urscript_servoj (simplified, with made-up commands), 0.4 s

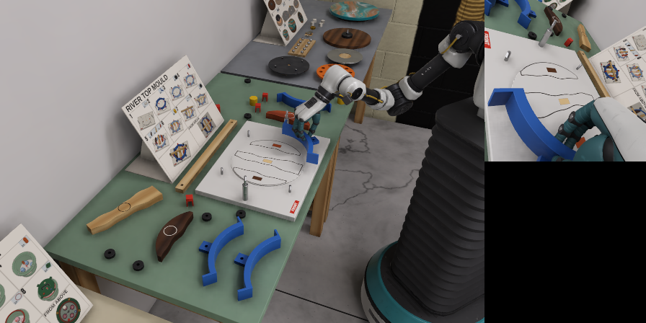R joints 13 28 112 22 -84 15, 494 -354 95, 3 1 -100, 100 -10 3, 11, tips 15 33 124, 24 59 125, 6 59 125, -10 42 56, -22 42 51. Torso joints 371. Base. Camera 1263 675 970, -36 -70 -61, -89 46 -1
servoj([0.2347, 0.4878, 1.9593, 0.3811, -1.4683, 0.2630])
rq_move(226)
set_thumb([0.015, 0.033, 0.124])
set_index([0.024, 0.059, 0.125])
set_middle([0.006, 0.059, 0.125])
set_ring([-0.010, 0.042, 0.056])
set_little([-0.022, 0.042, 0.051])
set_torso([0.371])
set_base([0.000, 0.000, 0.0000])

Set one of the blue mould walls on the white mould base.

servoj([0.2501, 0.4666, 1.9183, 0.3659, -1.4473, 0.2394])
rq_move(255)
set_thumb([0.017, 0.054, 0.115])
set_index([0.022, 0.047, 0.120])
set_middle([0.005, 0.049, 0.120])
set_ring([-0.010, 0.043, 0.056])
set_little([-0.021, 0.042, 0.051])
set_base([0.000, 0.000, 0.0004])
